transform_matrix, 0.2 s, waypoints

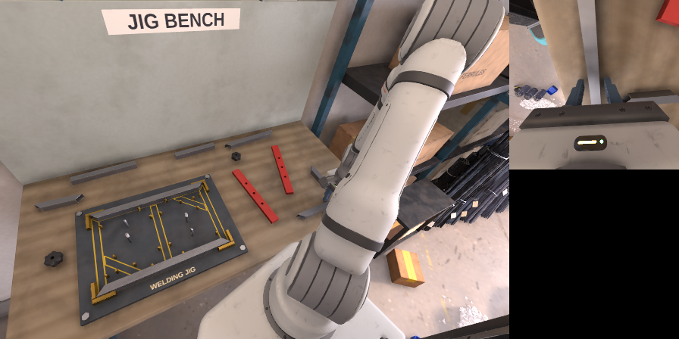R 204 -357 7, -1 0 -100, 97 -22 -1, 38. Base. Camera 57 222 671, 46 -51 -73, -65 -76 12
matrix: 0.223 0.975 -0.007 0.204 0.975 -0.223 0.000 -0.357 -0.001 -0.007 -1.000 0.007; gripper: 0.038
base: 0.000 0.000 0.000

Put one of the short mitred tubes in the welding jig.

gripper: 0.000
